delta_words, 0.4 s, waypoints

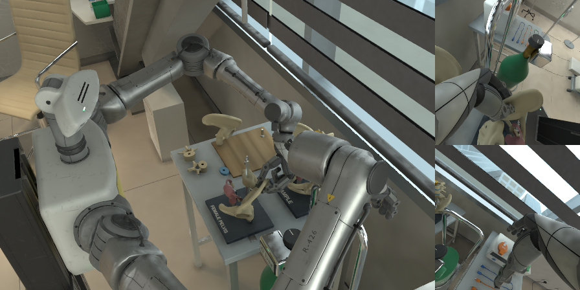R 220 653 553, 0 100 0, 93 0 37, 104, tips 9 -10 133, 25 112 135, 7 113 135, -11 113 131. L 74 933 917, -73 62 -28, -66 -53 53, 3, tips 17 -39 134, 25 -58 135, 7 -57 134, -11 -47 60. Base. Camera 1117, -4 64 77, 100 7 0

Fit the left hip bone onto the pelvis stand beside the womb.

R right 0 L down 8 tipright 1 close 3t499479492i498512495m499509496r500500500 B500499500
